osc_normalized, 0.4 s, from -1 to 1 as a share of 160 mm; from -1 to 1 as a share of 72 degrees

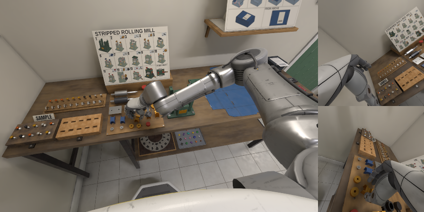R 512 53 42, 0 0 -100, 41 91 0, 31, tips 15 27 134, 25 74 135, 6 74 135, -11 75 131. L 435 517 445, 0 0 -100, -100 0 0, 104, tips 9 10 133, 25 -112 135, 6 -113 135, -11 -113 131. Base. Head -9 51. Camera 129 -9 603, 61 -10 -78, -16 -99 0

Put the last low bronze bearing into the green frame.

[-0.002, -0.001, -0.037, -0.001, 0.001, 0.022, 0.41, 0.000, 0.000, 0.000, 0.000, 0.000, 0.000, 0.000, 0.000, 0.000, 0.000, 0.000, 0.000, 0.000, 0.000, 0.000, 0.000, 0.000, 0.000, -1.00, 0.000, 0.000, 0.000, 0.000, 0.000, 0.000, 0.000, 0.000, 0.000, 0.000, 0.000, 0.000, 0.000, 0.000, 0.000, 0.000, 0.000]
